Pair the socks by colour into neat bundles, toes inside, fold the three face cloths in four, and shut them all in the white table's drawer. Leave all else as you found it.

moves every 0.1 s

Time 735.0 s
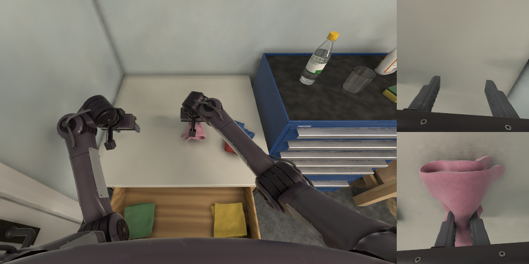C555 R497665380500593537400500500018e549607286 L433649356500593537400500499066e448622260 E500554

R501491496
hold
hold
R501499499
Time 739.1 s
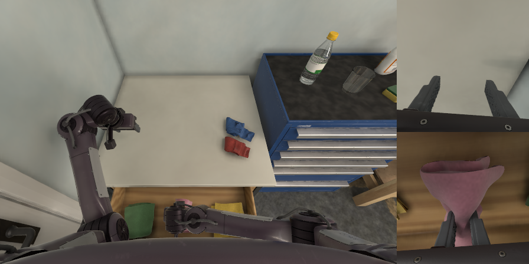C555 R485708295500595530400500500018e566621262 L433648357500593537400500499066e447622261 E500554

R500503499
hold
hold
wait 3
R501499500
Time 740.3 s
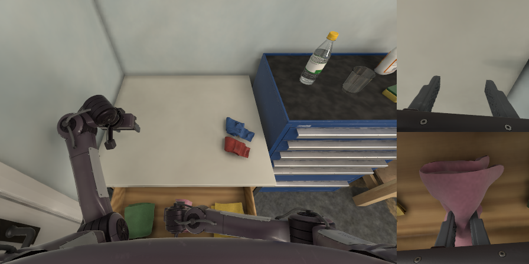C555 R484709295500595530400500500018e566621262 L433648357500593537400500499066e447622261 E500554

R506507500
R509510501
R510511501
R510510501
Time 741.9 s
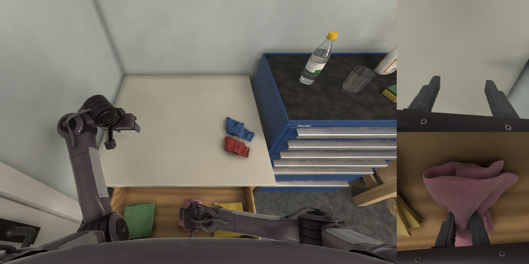C555 R497721299500595531400500500018e571620263 L433648357500593537400500499066e447622261 E500554

hold
R500503498
R500502498
R501502498499499500516
hold
R500502498
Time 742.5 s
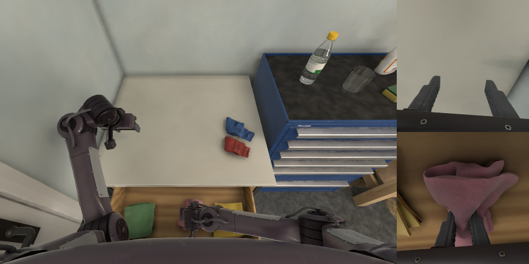C555 R497721298499595531400500500018e571620263 L433648357500593537400500499066e447622261 E500554

hold
hold
R500501498
R500500499500500500520
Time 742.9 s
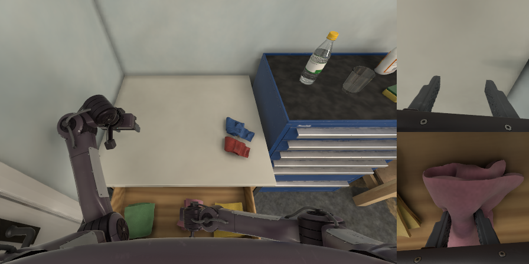C555 R497721298500595530400500500034e571620263 L433648357500593537400500499066e447622261 E500554

R500501499
R500501499
hold
R500501500500500500519
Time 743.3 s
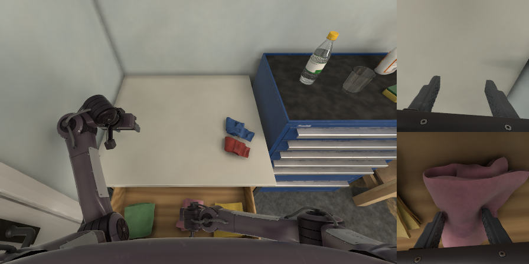C555 R497722298500595530400500500054e571620263 L433648357500593537400500499066e447622261 E500554

hold
hold
R501500499
R501501499
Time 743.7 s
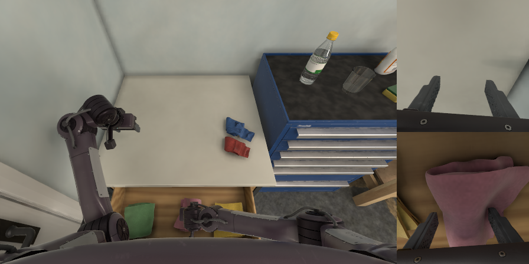C555 R497722298500595530400500500073e571620263 L433648357500593537400500499066e447622261 E500554

hold
hold
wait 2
R501501500
hold
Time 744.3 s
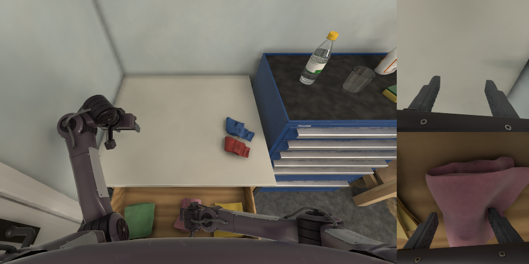C555 R497722298500595530400500500073e570621263 L433648357500593537400500499066e447622261 E500554

hold
R500500500500500500508
R498501500
R496501500501500500515
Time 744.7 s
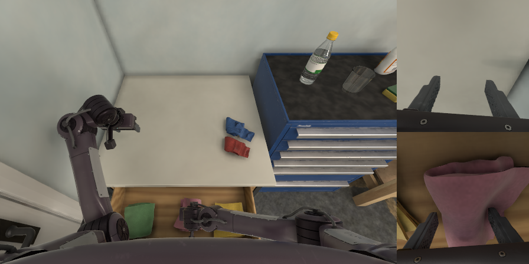C555 R496723298500595530400500500073e570621263 L433648357500593537400500499066e447622261 E500554

R496500500
R496500499500501500517
R496501500
R496501500500500500507
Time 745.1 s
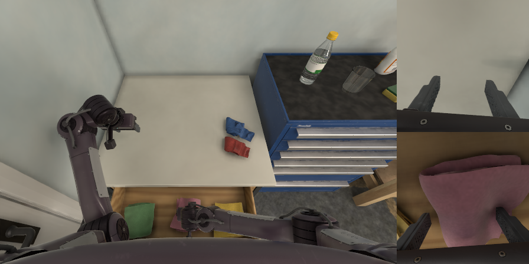C555 R494723299500595530400500501102e568621263 L433648357500593537400500499066e447622261 E500554

R497501500
R497501499501500499507
R496501499
R497501499
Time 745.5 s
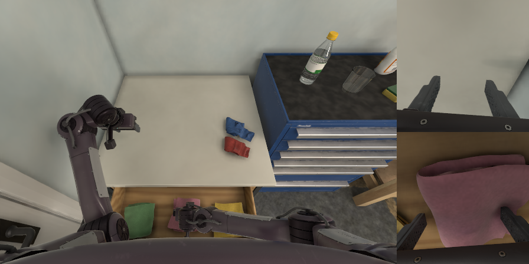C555 R493723299500595531400500501109e566621263 L433648357500593537400500499066e447622261 E500554

R499501500
hold
hold
R501489498
R501479497
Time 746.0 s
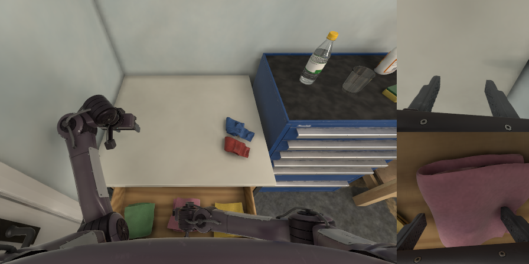C555 R493721298500595531400500500109e567621263 L433648357500593537400500499066e447622261 E500554

R500477498
R501479498
R500484498
R501490499500499500472
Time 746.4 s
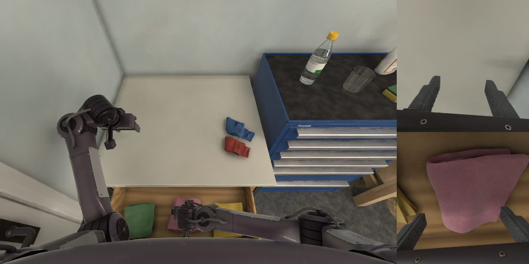C555 R492713298500595531400500500109e571621262 L433648357500593537400500499066e447622261 E500554

R501494500
R501496501500500500460
R501498501500501500460
R501499501500500500460
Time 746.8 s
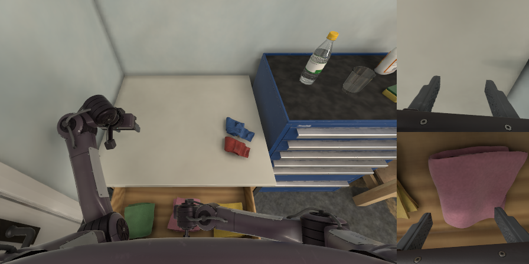C555 R493711298500595531400500500084e572620262 L433648357500593537400500499066e447622261 E500554

R501499502500500500460
R501499502500500500460
R501502501500500500473
R501506501
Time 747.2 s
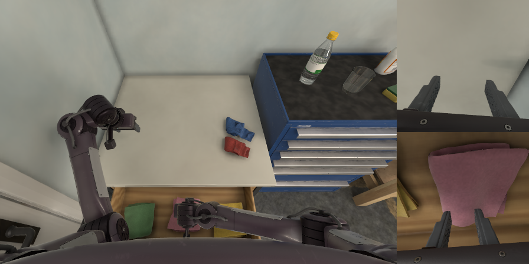C555 R493711299500595531400500500028e572620262 L433648357500593537400500499066e447622261 E500554

R500510502
R500513502
R500513501
R501511500
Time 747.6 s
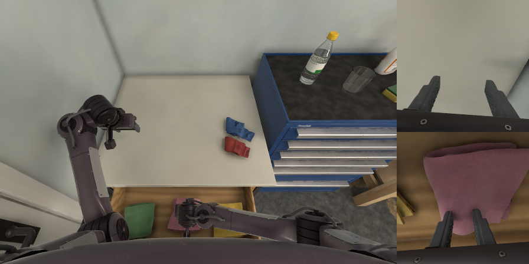C555 R493717300500595531400500500028e569621263 L433648357500593537400500499066e447622261 E500554

R501510499
R500509499e494499504
R500508499
R501507499
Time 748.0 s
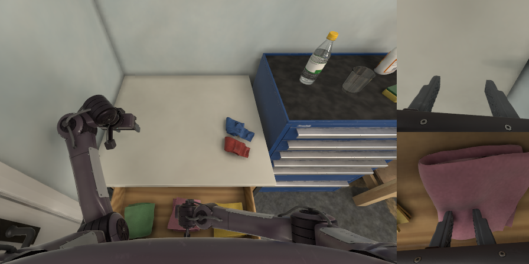C555 R493721300500595531400500500028e567621264 L433648357500593537400500499066e447622261 E500554

hold
hold
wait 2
R501501498
hold
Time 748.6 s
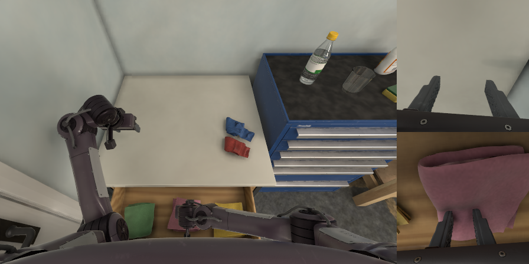C555 R493721300500595531400500500028e567621264 L433648357500593537400500499066e447622261 E500554

hold
hold
R501501498
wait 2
R501493497
R502486496
R503482496
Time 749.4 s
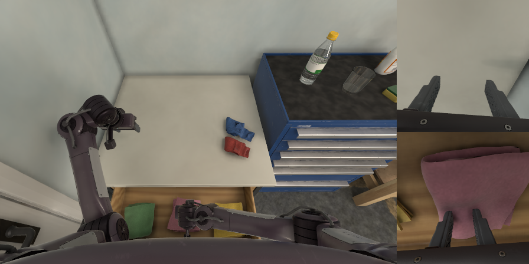C555 R493718299500595531400500500028e569621263 L433648357500593537400500499066e447622261 E500554

R504481496500500500510
R507480495
R511480495500500500518
R517481495
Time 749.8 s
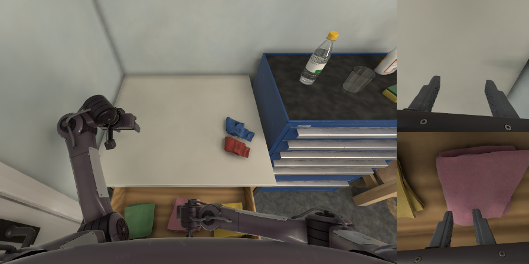C555 R496709298500595531400500500028e576620262 L433648357500593537400500499066e447622261 E500554

R522481494500500500527
R527480494
R528481495e529490494
R517489497
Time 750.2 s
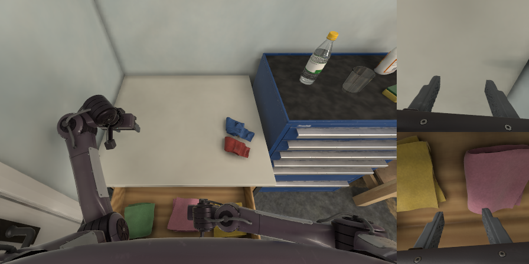C555 R507701295500595531400500500055e589616259 L433648357500593537400500499066e447622261 E500554

R505496500
hold
R500500499
R498501499500500501483
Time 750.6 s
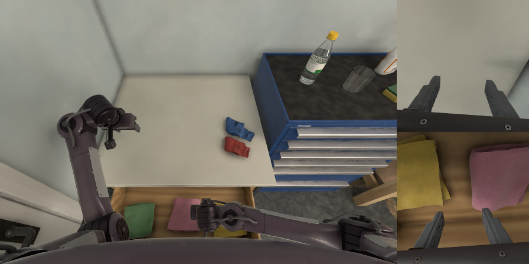C555 R508700295500595531400500500055e590615259 L433648357500593537400500499066e447622261 E500554

R485503500501500503500
R472506502503499505466
R467508504504499506500
R469510505504499506468
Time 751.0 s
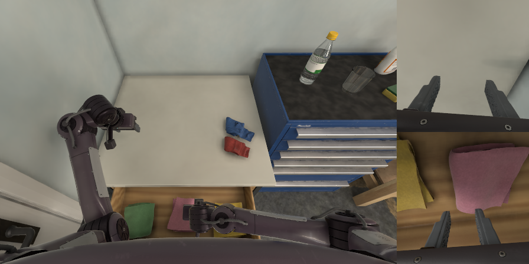C555 R498703297494594534400494499028e584617262 L433648357500593537400500499066e447622261 E500554

R474510505503499506500
R479511504503499507496
R482513505503498508500e489500507
R484516506502498509500e489500506
